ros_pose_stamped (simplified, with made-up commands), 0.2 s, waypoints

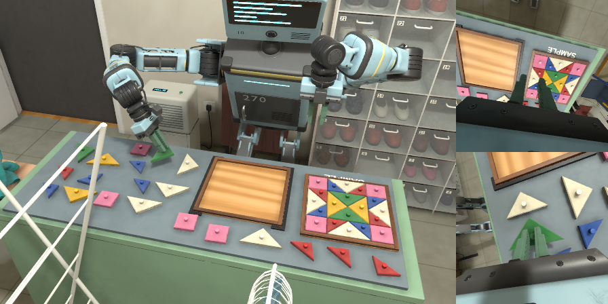R 511 -290 84, 4 49 -87, 100 -8 0, 12. L 485 191 253, 0 0 -100, 0 100 0, 23. Base. Camera 1488 163 858, -78 -18 -60, -24 97 1
right_pose: {position: {x: 0.5108, y: -0.2905, z: 0.0838}, orientation: {x: -0.710, y: -0.657, z: -0.188, w: 0.174}}
right_gripper: {position: 0.0115}
left_pose: {position: {x: 0.4852, y: 0.1907, z: 0.2530}, orientation: {x: -0.001, y: 1.000, z: -0.001, w: 0.000}}
left_gripper: {position: 0.0231}
base: {forward: 0.0000, left: 0.0000, turn_left: 0.000}

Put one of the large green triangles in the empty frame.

right_pose: {position: {x: 0.5149, y: -0.2430, z: 0.0917}, orientation: {x: -0.781, y: -0.570, z: -0.209, w: 0.149}}
right_gripper: {position: 0.0087}
left_pose: {position: {x: 0.4854, y: 0.1908, z: 0.2532}, orientation: {x: -0.001, y: 1.000, z: 0.000, w: 0.000}}
base: {forward: 0.0001, left: 0.0001, turn_left: 0.000}
